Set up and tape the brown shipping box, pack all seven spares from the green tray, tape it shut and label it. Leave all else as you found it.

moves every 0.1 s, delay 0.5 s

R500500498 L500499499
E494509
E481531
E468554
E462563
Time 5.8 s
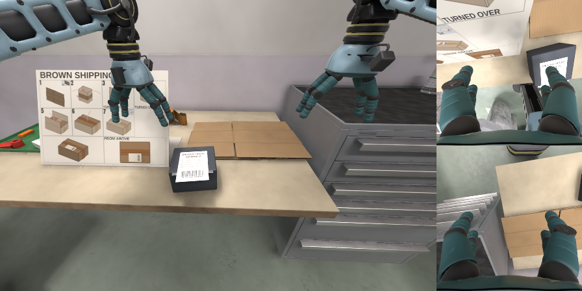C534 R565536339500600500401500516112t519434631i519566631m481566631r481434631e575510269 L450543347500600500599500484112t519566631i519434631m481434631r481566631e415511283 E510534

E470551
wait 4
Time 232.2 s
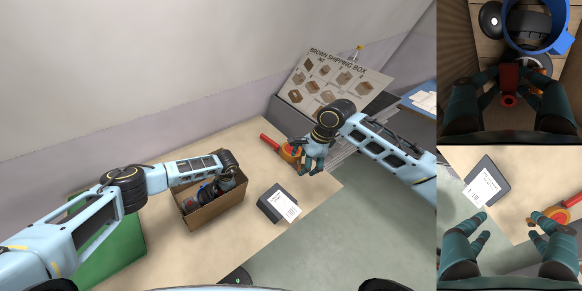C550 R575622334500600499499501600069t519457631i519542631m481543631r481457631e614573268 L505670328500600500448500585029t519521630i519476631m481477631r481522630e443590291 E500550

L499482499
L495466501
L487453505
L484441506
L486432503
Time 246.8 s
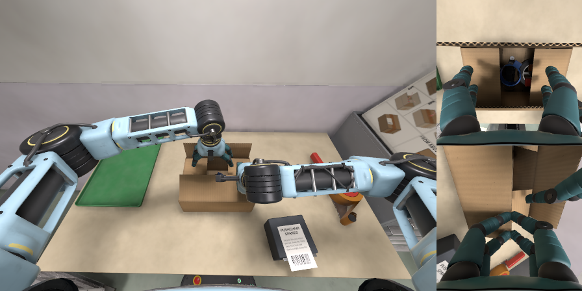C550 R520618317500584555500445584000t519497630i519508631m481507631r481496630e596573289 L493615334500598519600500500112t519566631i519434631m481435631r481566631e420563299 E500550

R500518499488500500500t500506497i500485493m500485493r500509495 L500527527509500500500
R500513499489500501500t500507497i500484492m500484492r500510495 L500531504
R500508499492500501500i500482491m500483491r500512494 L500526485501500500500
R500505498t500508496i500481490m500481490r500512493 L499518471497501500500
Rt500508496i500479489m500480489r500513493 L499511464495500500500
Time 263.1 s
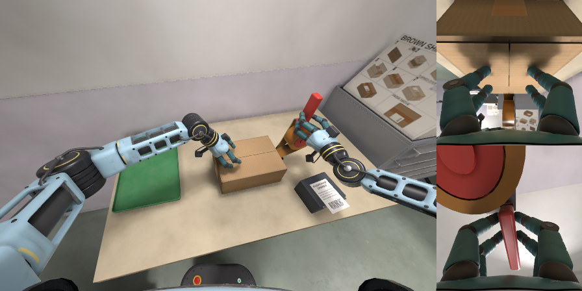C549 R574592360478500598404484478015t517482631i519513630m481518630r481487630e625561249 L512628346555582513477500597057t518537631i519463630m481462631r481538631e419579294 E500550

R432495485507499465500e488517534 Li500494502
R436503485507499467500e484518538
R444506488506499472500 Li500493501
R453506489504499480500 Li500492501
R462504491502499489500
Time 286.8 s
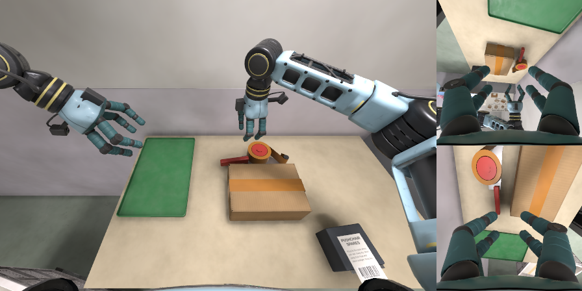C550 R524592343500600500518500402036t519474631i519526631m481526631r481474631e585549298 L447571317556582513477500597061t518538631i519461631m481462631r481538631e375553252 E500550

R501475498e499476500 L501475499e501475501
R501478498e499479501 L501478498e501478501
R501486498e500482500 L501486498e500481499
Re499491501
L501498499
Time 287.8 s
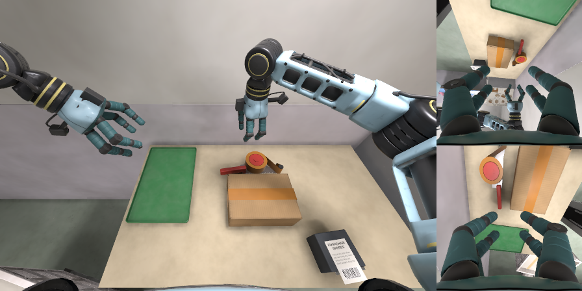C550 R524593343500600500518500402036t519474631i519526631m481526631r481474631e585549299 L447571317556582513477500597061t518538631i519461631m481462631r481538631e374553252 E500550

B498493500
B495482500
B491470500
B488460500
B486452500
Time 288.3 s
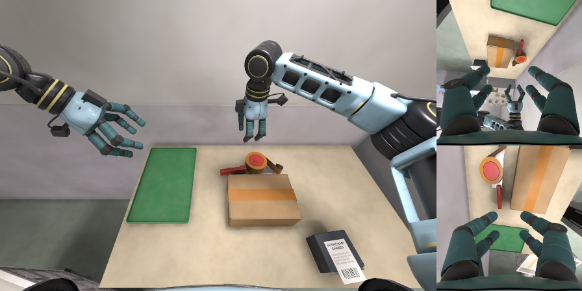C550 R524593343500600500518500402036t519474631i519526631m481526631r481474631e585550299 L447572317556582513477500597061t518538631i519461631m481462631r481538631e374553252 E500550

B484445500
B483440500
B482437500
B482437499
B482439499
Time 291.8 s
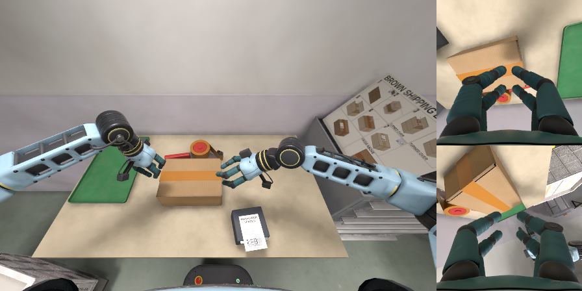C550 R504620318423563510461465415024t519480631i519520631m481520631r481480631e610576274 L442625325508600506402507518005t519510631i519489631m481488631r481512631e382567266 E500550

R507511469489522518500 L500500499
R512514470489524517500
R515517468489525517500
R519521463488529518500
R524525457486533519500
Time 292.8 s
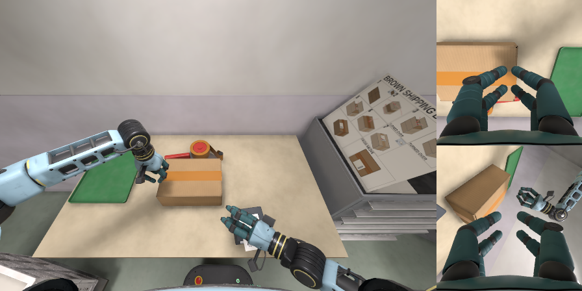C549 R509631288423521560458412477024t519480631i519520631m481520631r481480631e610593215 L441634326500600500400500498006t519511631i519489631m481490631r481511631e387572272 E500550

R537537452492536512500e484503492
R526539472497526509500e486520504
R513540495503514505500e485534514
R503531508e487531515
R500518508
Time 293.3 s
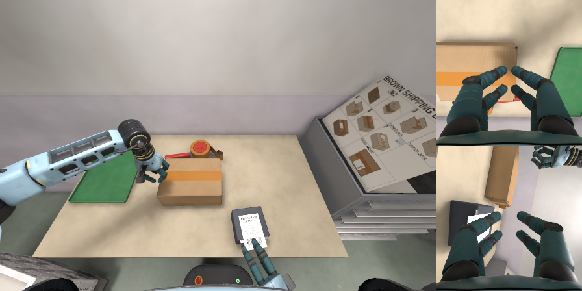C549 R526644267461520590482403514024t519480631i519520631m481520631r481480631e594583185 L442634326500600500400500499006t519511631i519489631m481490631r481511631e387572273 E500550

hold
R500502500500500500500
hold
hold
hold
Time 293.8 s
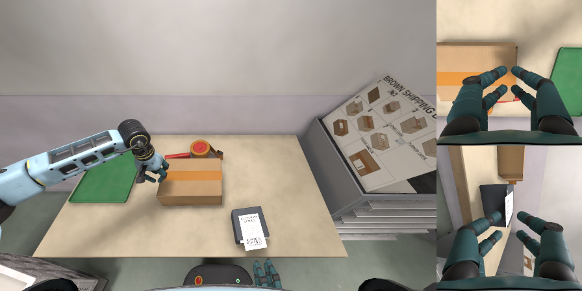C549 R534659260485517597497402517024t519480631i519520631m481520631r481480631e588590186 L441634326500600500400500499006t519511631i519489631m481490631r481511631e387572273 E500550

hold
hold
R500500500 L501499501
hold
hold
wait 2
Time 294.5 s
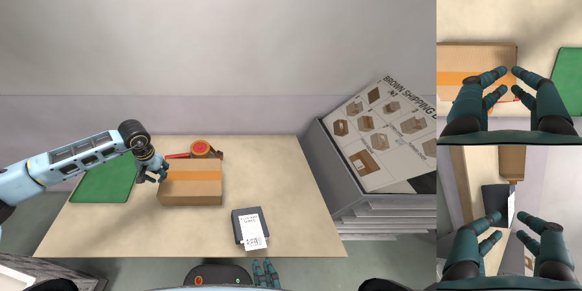C549 R534660260485517597497402517024t519480631i519520631m481520631r481480631e587592187 L441635326500600500400500499006t518511631i519489631m481490631r481511631e387572273 E500550

R499504510502500500500
R497507520504500501500 L500500499
R497507526505500501500
R497505524504500501500
R498503521503500500500
R498502518
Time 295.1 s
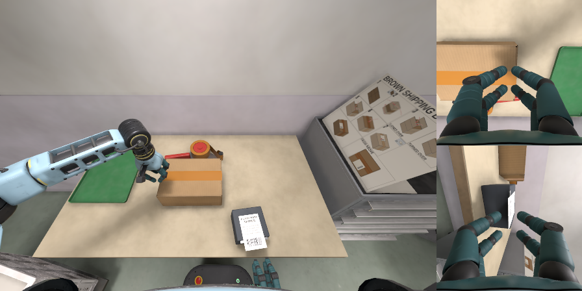C549 R534660260485517597497402517024t519480631i519520631m481520631r481480631e587592187 L442634327500600500400500498006t518511631i519489631m481490631r481511631e388572273 E500550

R499501512501500500500
R499500506
hold
hold
hold
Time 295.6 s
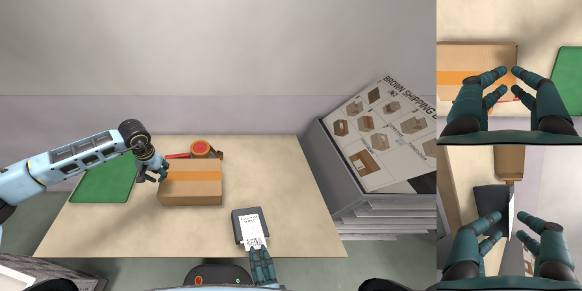C549 R532663270485511598498401511024t519480631i519520631m481520631r481480631e584598191 L442635327500600500400500499006t519511631i519489631m481490631r481511631e388572273 E500550

Rt500505500i500495500m500495500r500505500
hold
Rt500505500i500495500m500495500r500505500
Rt500505500i500495500m500495500r500505500
Rt500505500i500495500m500495500r500505500
Rt500505500i500495500m500495500r500505500
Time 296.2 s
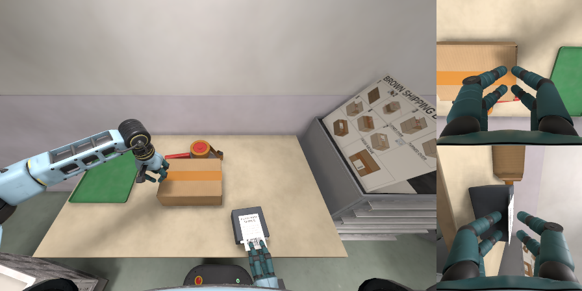C549 R532663273485511598498401511024t519480631i519520631m481520631r481480631e583600193 L441635327500600500400500499006t519511631i519489631m481490631r481511631e387572273 E500550

Rt500505500i500495500m500495500r500505500
R501500499t500505500i500495500m500495500r500505500
Rt500505500i500495500m500495500r500505500
Rt500504500i500495500m500495500r500505500
Rt500510495i500484492m500484492r500515492
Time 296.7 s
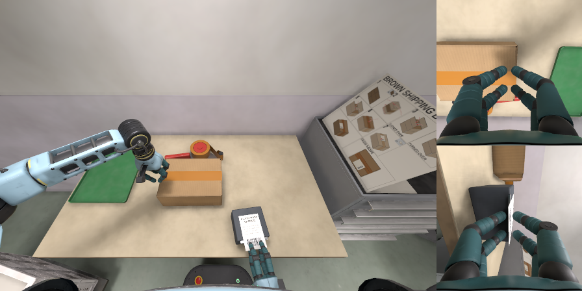C549 R532663273485511598498401511008t519488631i519512631m481513631r481487631e583600193 L441635327500600500400500499006t519511631i519489631m481490631r481511631e388572273 E500550

Rt500521487i500469479m500469479r500530480
Rt500529478i500460465m500460465r500538466
Rt500527480i500462467m500462467r500536469
Rr500536469
hold
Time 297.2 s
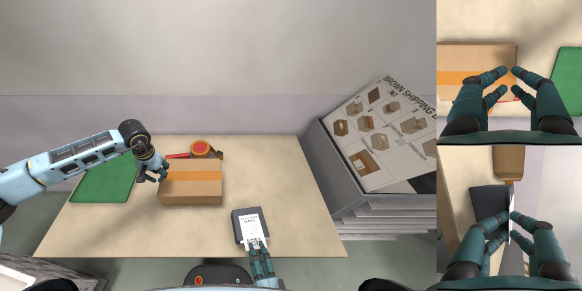C549 R532663273485511598498401511000t519494632i519508632m481508632r481493631e583600193 L442635327500600500400500499006t519511631i519489631m481490631r481511631e388572273 E500550

R501500497t500525482
R501496494 L504502499
R502491491 L507504499
R502482487 L509506498
R502472485499500500500 L509505497
R502461487498500500500e517473485 L509506498
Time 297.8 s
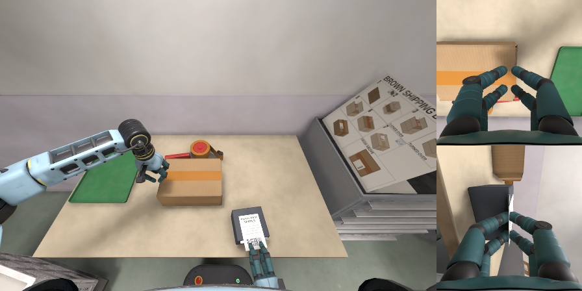C549 R532663273486510598498401510000t519496630i519505630m481505630r481496630e583600192 L442635327500600500400500499006t519511631i519489631m481490631r481511631e388572273 E500550

R500455491498498500500e528472493 L508506499
R490459506498490499500e538483512 L506505500
R479468525498480498500e539496526 L503502500
R469477540499472498500e533506534
R464481548499467498500e526513538
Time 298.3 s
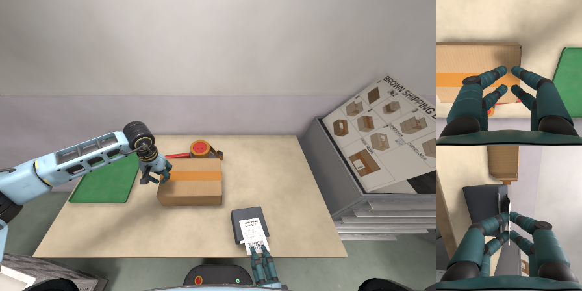C549 R532656269485512598498401512000t519496630i519505630m481505630r481496630e585595190 L444637327500600500400500498006t519511631i519489631m481490631r481511631e389574274 E500550

R461482551499465498500
R460483552498464498500
R460485551498464498500
R461487549498465498500
R468491542499470497500
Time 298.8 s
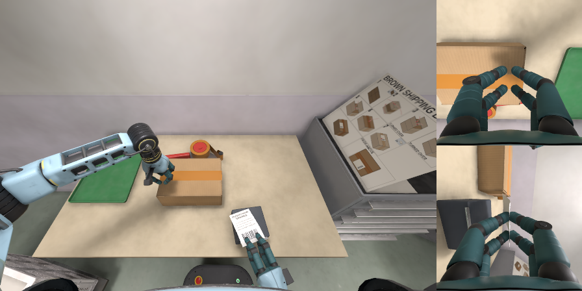C549 R524641277464516592493401515000t519496630i519505630m481505630r481496630e598589194 L446638327500600500400500499006t519511631i519489631m481490631r481511631e390575275 E500550

R475494534499476497500
R480497528499480498500
R482498526498482498500
R484499527498482498500e502458600
R483499529499482497500e489454593
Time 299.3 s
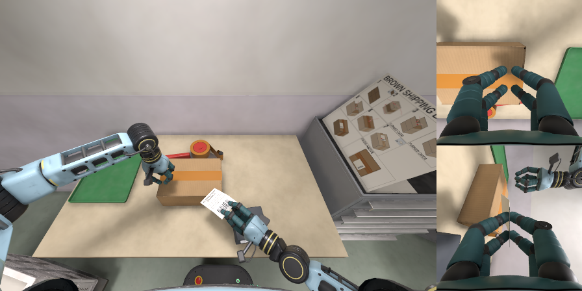C549 R506635298424519562484402511000t519496630i519505630m481505630r481496630e604600216 L446638327500600500400500499006t519511631i519489631m481490631r481511631e390575275 E500550

R481499529499481497500e478452587
R479499530499480497500e467451580
R474499536498476497500
R468500542498472496500
R471507534499477496500
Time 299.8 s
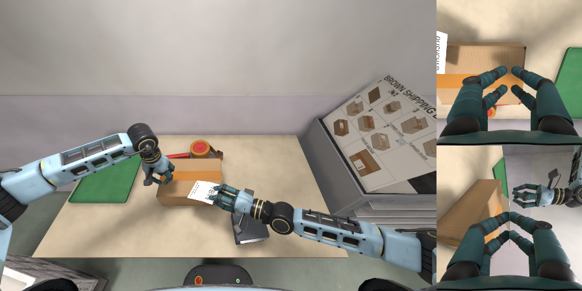C550 R496634309410521538480402507000t519496630i519505630m481505630r481496630e609593257 L446638326500600500400500498006t518511631i519489631m481490631r481511631e390575275 E500550

R476515519
R486514504
hold
R500502497
hold
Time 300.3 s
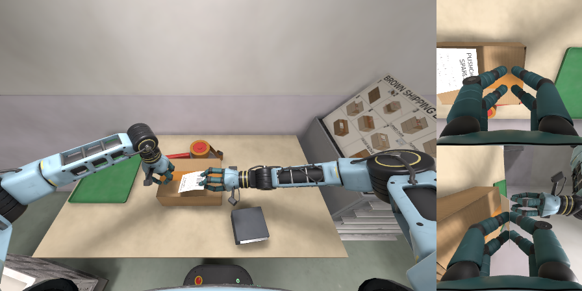C550 R484635324403524505477403501000t519496630i519505630m481505630r481496630e592573291 L446638326500600500400500499006t519511631i519489631m481490631r481511631e390574274 E500550

hold
hold
R500505499500500495500t500524483m500462466 L508504499
R500511499500500491500 L517509498
R500514499500499486500 L523513498
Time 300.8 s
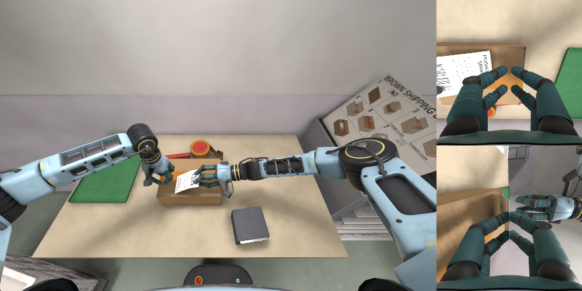C550 R479639326403526498474403500000t519496630i519505630m481505630r481496630e580572298 L446638326500600500400500499006t519511631i519489631m481490631r481511631e390574274 E500550

R500514499500499484500 L524514499
R501512499501499482500 L522514499
R501510499501500480500 L519514499
R500508499501500478500 L516514498
R499507498500500478500 L514514498
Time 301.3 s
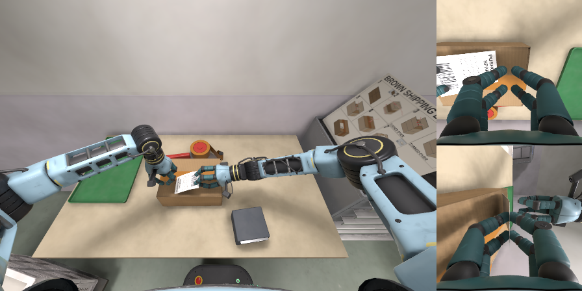C550 R479642326405532498468405500000t519496629i519505630m481505630r481496630e579571298 L449640326500600500400500499006t519511631i519489631m481490631r481511631e391575275 E500550

R499507499500500477500 L510514499
R499506499500500479500 L505513499
R499504499501500485500 L502512499
L501511498
R501501499500500496500 L501507499
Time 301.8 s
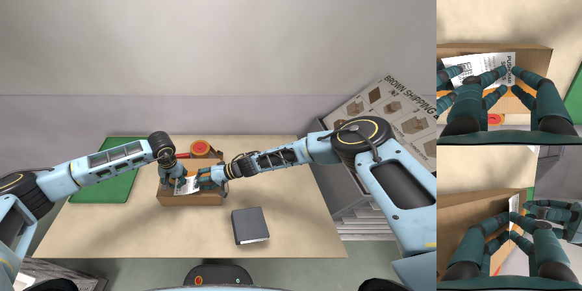C550 R479647326418557498443418499000t519496629i519505630m481505630r481496630e572562302 L458647326500600500400500499006t519511631i519489631m481490631r481511631e397580279 E500550

R502501500 Lm500499500
L501505499
R502501500500500500500
hold
hold
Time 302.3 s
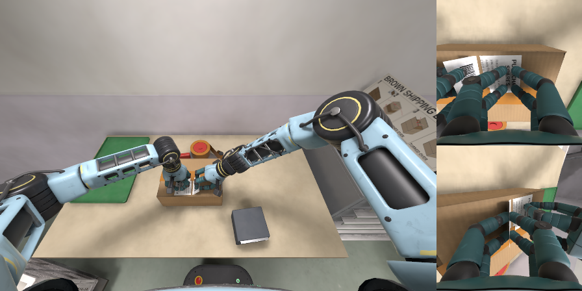C549 R479650326433574499426432498000t519496629i519505630m481505630r481496630e559549304 L460652326500600500400500498005t518511631i519489631m481490631r481511631e400583280 E500550

Rt500524484 Lt500501501
Rt500493501i500496497m500495496r500501498
Rt500481502i500508499m500508499r500490501 Li500499501m500498501
Rt500481502i500507499m500507499r500491500
Rt500480502i500508500m500508500r500490501 Lr500501501
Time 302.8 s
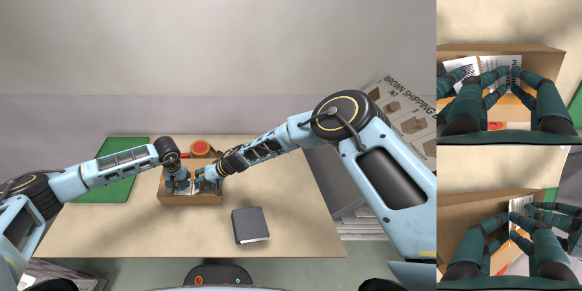C549 R479650327433574499426433498000t519496629i519505630m481505630r481496630e557549304 L459652327500600500400500498005t518511631i519489631m481490631r481511631e400583281 E500550

Rt500482502i500510502m500511502r500491501
Rt500485503i500507502m500507502r500494501
R503501499t500489504m500504502r500499501
Rt500494505i500501501r500506501
Rr500508501 Li500499501m500498501
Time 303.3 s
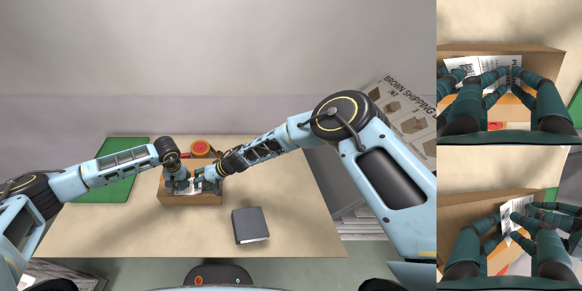C549 R479650327433574499426433499010t519484630i519510629m481510629r481487631e557549304 L459651327500600500400500498005t519511631i519489631m481489631r481511631e400583281 E500550

Rr500509500
Rr500511498 Lt500501501
Rr500510496
hold
Rr500502497
